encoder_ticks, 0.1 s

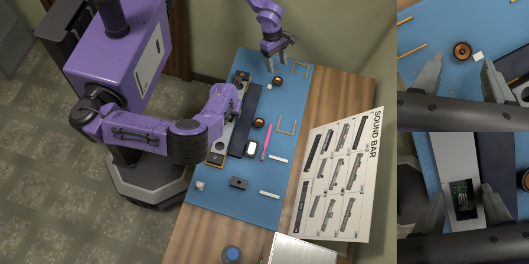R joints 110 8 53 111 79 42 -2, 382 62 55, 8 28 -96, 100 0 9, 54. L joints 78 79 89 116 64 62 -15, 502 290 102, 35 -26 -90, -60 -80 0, 56. Torso joints 701. Base. Camera 486 -544 1160, -16 40 -90, 95 31 -2
3298,2138,2646,3308,2947,2525,2026,54,2930,2942,3057,3369,2776,2755,1882,56,701,0,0,2048

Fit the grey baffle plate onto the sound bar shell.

3296,2132,2640,3301,2967,2517,2016,44,2929,2941,3057,3368,2777,2754,1882,56,702,0,0,2048
